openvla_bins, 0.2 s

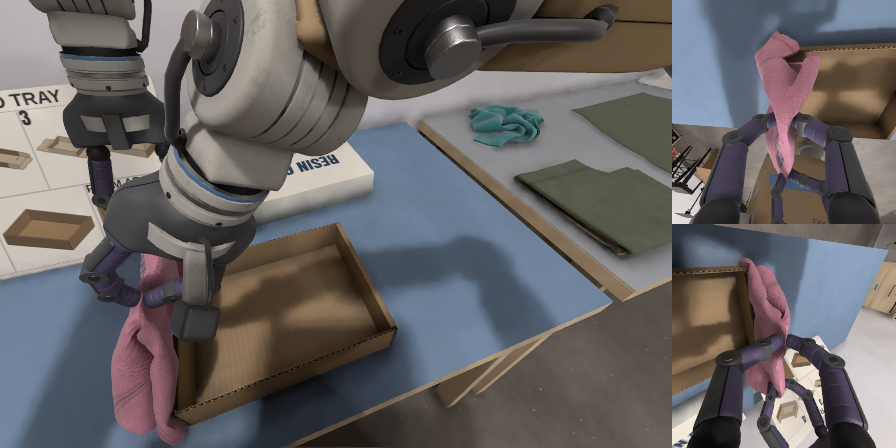R -175 65 264, -63 58 52, -74 -24 -63, 0, tips 0 -9 144, 0 7 145. L -218 -2 352, -8 83 55, 93 -14 34, 0, tips 0 10 144, 0 -7 143. Base. Head 0 45. Camera 1244, 0 -70 -71

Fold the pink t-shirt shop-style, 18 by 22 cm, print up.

127 128 128 128 128 128 0 128 128 128 128 128 128 127 128 128 128 128 128 0 128 128 128 128 128 128 119 156 128 128 128
